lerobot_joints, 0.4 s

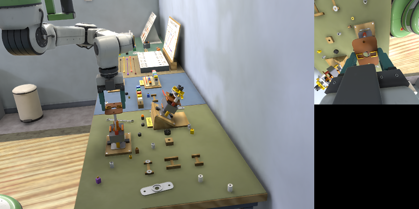R joints -73 81 97 139 -79 -92 23, 579 25 173, 0 0 -100, -100 0 0, 65. Torso joints 434. Base. Camera 658 -991 608, 8 91 -40, 99 -11 -6
{"j1.pos": -72.7, "j2.pos": 81.4, "j3.pos": 97.3, "j4.pos": 139.2, "j5.pos": -78.7, "j6.pos": -91.7, "j7.pos": 22.8, "grip.pos": 69, "t1.pos": 434.1, "forward.pos": 0.0, "left.pos": 0.0, "turn_left.pos": 0.0}

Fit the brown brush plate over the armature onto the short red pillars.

{"j1.pos": -73.0, "j2.pos": 79.5, "j3.pos": 100.9, "j4.pos": 138.3, "j5.pos": -74.7, "j6.pos": -90.7, "j7.pos": 23.5, "grip.pos": 59, "t1.pos": 434.1, "forward.pos": -0.1, "left.pos": 0.1, "turn_left.pos": 0.0}
